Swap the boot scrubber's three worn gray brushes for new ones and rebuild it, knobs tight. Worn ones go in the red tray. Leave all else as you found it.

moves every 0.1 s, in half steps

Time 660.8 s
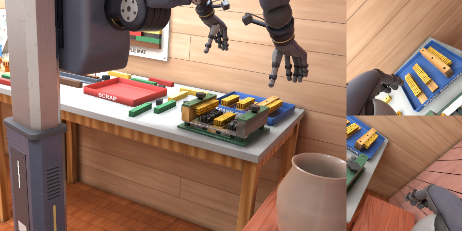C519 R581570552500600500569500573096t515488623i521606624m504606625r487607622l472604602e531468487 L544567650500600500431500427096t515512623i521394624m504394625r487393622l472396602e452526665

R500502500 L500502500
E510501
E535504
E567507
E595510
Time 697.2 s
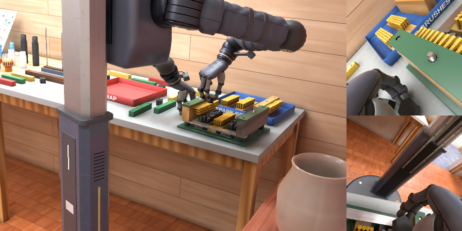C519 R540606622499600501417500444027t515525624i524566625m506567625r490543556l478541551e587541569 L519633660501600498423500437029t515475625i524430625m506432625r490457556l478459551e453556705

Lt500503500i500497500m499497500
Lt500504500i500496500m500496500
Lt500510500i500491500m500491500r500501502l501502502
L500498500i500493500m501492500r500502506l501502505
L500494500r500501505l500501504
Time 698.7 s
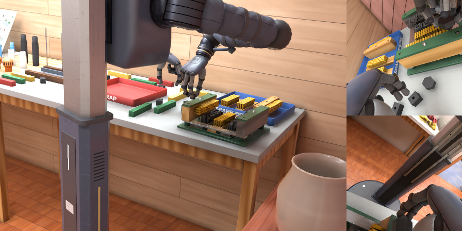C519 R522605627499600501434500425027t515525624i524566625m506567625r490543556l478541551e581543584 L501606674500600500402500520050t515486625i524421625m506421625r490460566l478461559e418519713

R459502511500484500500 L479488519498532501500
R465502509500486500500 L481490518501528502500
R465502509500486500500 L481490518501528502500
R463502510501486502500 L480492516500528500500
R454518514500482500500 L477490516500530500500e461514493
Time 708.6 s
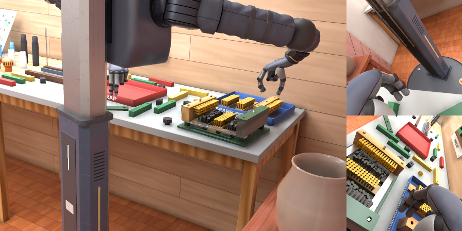C519 R596600636500600500419500558046t514516624i524577625m506577625r490540566l478539559e590538555 L450615665500600500485500599051t515486624i524421625m506421625r490460564l478460556e383527698

L614484454499480498500r500500502l501501503
L613484453499478498500r500500502
L610484452499478498500
L612484451499480498500
L614484454499480498500
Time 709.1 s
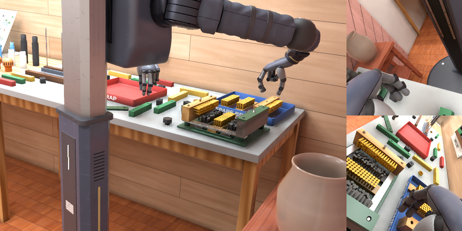C519 R597600637500600500419500558046t514516624i524577625m506577625r490540566l478539559e590538555 L480610652499600500466500594050t515486624i524421625m506421625r490460566l479461559e411533711

L614484454500480500500e626510521
L613486453500480500500e627504513
L614486454501480497500e625504500
L614488454501480497500
L613490453499480498500
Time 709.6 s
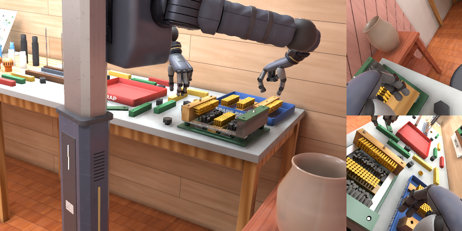C519 R597601637500600500419500558046t514516624i524577625m506577625r490540566l478539559e590538554 L511606639499600500449500586050t515486624i524421625m506421625r490460566l479461559e446535713

L613492453499478498500
L616492453501478497500
L616494453501480497500e605506455
L614494454502480499500e599504450
L615492456502480499500e593502444
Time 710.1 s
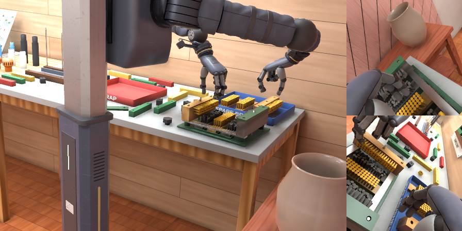C519 R597601637500600500419500558046t514516624i524577625m506577625r490540566l478539559e590538555 L542603625499600500434500575050t515486624i524421625m506421625r490460566l479461559e475538702

L614492454499480498500e587502439
L614494454499480498500
L612498455502480499500
L605506458501480497500e565522422
L573534472501486497500e535552438
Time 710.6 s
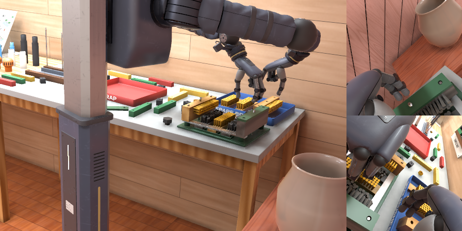C519 R597601637500600500419500558046t514516624i524577625m506577625r490540566l478539559e590538555 L570601613499600499422500563050t515486624i524421625m506421625r490460566l479461559e496541682

L537560487501492497500e507574457
L513562498e491574472
L502546503e489554483
L499526503e493528493
Le497506499
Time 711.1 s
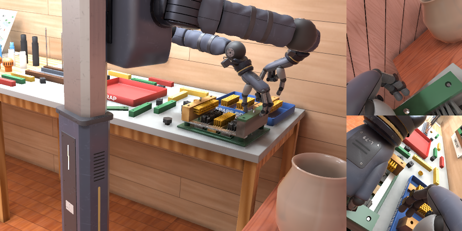C519 R597601637500600500419500558046t514516624i524577625m506577625r490540566l478539559e590538555 L577613610500600499419501558050t515486624i524421625m506421625r490460566l479461559e496556674

hold
hold
hold
hold
Rt501502500i499499500m500499500 L498504501501500502500t500491500i500508500m500508500
R501502502t501508499i499496500m500496499r500500499l500500499 L499506503t500488500i500512500m500512500
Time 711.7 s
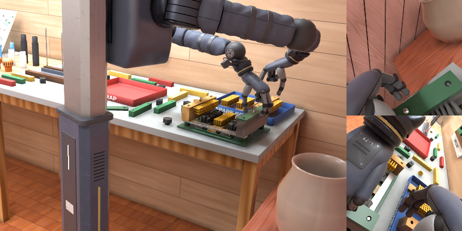C519 R597601637500600500419500558046t515516624i524577625m506577625r490540566l478539559e590538554 L577613611500600500419500558048t515485624i524422625m506422625r490460566l479461559e496556674

Rt501502500i500499500m500499500r499500500l501500500 Lt500488500i500512500m500512500
Rt501509499i500496500m500495499r500500499l501501499 Lt500498500i499501500m500501500
Rt500499500i500499500m500499500r500500501l500500501 Lt501493498i499502499m500502498r500500498l500500499
Rt500505500i500497500m500497500r500500499l500501500 L500500500t502486496i499505498m500505497r500500497l500500497
Rt499497501i500501500m500501501r500500501l500500501 L500480500t502482495i499508498m500508497l501500497
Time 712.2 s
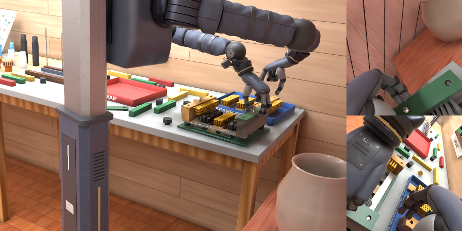C519 R597601637500600500419500558035t516523624i524573625m506573625r490540566l479539559e590538555 L577614611499600500419500558031t515476624i523430625m506430625r490460565l479461559e496556674

L497454499t501484496i499508498r500500497
Ri500501500 L483440507500502500500t501483496i499511498m500510498r500500497l501499498
L465440516500506500500l501499498
L435464529500510500500r500500497l500500498
L409492540500514500500t501482495i499509498l500500498
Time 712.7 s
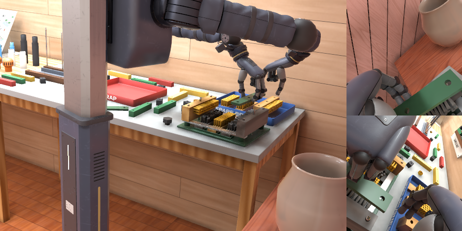C519 R597601637499600500419500558038t515521624i524574625m506574626r490540566l479539560e590538555 L569601614500600500421500562029t515475624i524431625m507431625r490460561l479460554e492550683

L396510546500516500500r500499497l500500498
L393514548500516500500e417502566
L392514547499516503500e412496562
L393514546499516503500r500499498l500499499e409494554
L393516546498518501500e403494549
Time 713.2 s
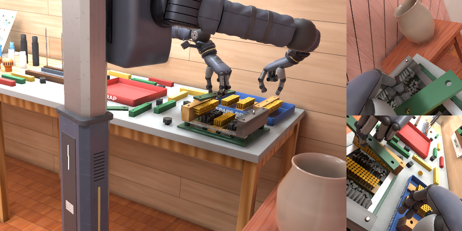C519 R597601637500600500419500558038t515521624i524573625m506574626r490540566l479539560e590538555 L543603626500600500430500572029t515475624i524431625m507431625r490459558l479460553e468551701

L394516547500518500500e399488544
L394516547501516502500
L392516547499516503500r499499499l500499499
L393516546499518503500
L393516546500518500500
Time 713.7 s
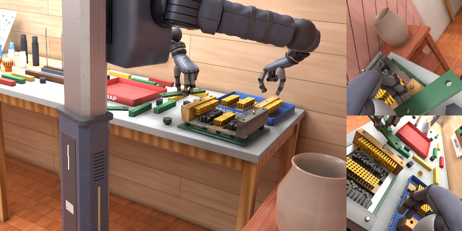C519 R597601637500600500419500558038t515521624i524573625m506574626r490540566l479539560e590538555 L511607641500600500444500583029t515475624i524431625m507431625r490458556l478459551e438547711

L394516547500516500500
L394514547499516503500
L393514546499516503500
L393516546501516502500
L394516547501516502500
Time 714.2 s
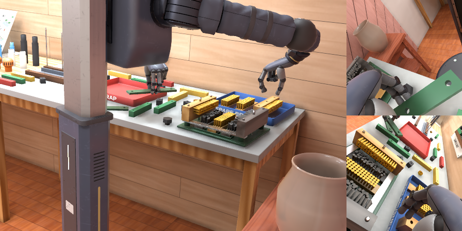C519 R597601637500600500419500558038t515521624i524573625m506574626r490540566l479539560e590538555 L482610654500600500457500590029t515475624i524431625m507431625r490458556l478458551e406539708

L394514547500518500500
L394514547500518500500
L397514548501516502500
L396516546499516503500
L394516547499516503500
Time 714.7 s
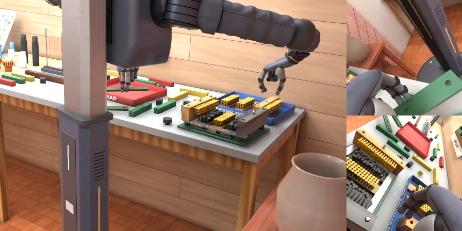C519 R597601637500600500419500558038t515521624i524573625m506574626r490540566l479539560e590538555 L453614668500600500471500596029t515475624i524431625m507431625r490458556l478458551e381528696

L394514547500518500500
L394514547500518500500
L396514546501516502500e463474460
L398516545501516502500e471482464
L412532541500516500500e486488483
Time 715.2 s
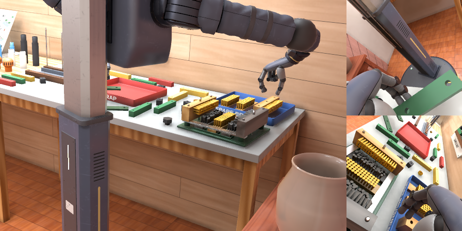C519 R597601637500600500419500558038t515521624i524573625m506574626r490540566l479539560e590538555 L427617680500600500485500599029t515475624i524431625m507431625r490458556l478458551e370519685

L428550532501512502500e501502502
L459566521501506502500
R500502500 L487572509
L500558500
L502536499
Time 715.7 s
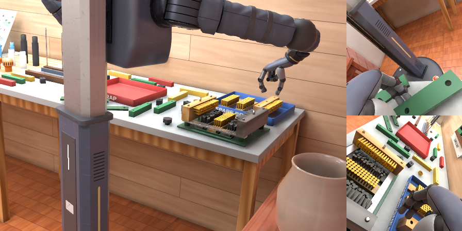C519 R597601637500600500419500558038t515521624i524573625m506574626r490540566l479539560e590538555 L414633686500600500492500600029t515475624i524431625m507431625r490458556l478458551e374523690

L502518499
hold
L500504500
hold
hold
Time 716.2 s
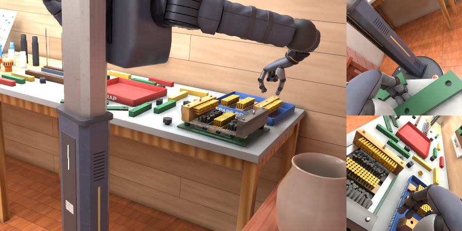C519 R597601637500600500419500558038t515521624i524573625m506574626r490540566l479539560e590538555 L414635686500600500492500600029t515475624i524432625m507431625r490458556l478458551e375524691

hold
Lt501491498i500504499m499504498
Lt500499500i500500501m500501500
Lt500502500i500498500m500498500
Lt500503500i500497500m500497500
Lt500503500i500495500m500496500
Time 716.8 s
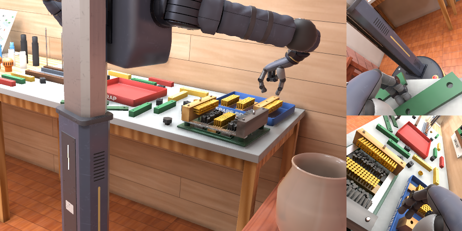C519 R597601637500600500419500558038t515521624i524573625m506574626r490540566l479539560e590538555 L414635686500600500492500600033t514478624i524430625m506429625r490458556l478458551e375524691

L500498500t500508500i500491500m500491500r500501502l500501501
L500476500t501519500i500480500m500481500r501503503l501503503
L504450499t501519500i500480500m500481500r500502506l501502505
L515428494500498500500t501513500i500487500m500487500r500501504
L533418488500494500500t500505500r500500503l500500502
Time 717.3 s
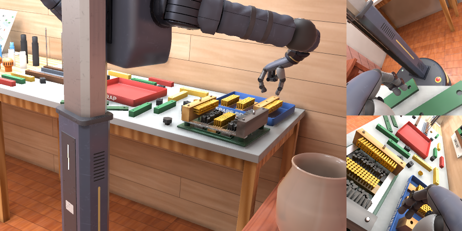C519 R597601637500600500419500558038t515521624i524573625m506574626r490540566l479539560e590538555 L416622685500600500491500600074t515497624i524408625m506409625r490460562l479461556e371519686

L566438477500486500500m500499500r500500502l500499503
L597466465500480500500r500500502
L614482461500478500500r500500502
L616486460500476500500r500500502l500500502
L615484459499476498500r500500502
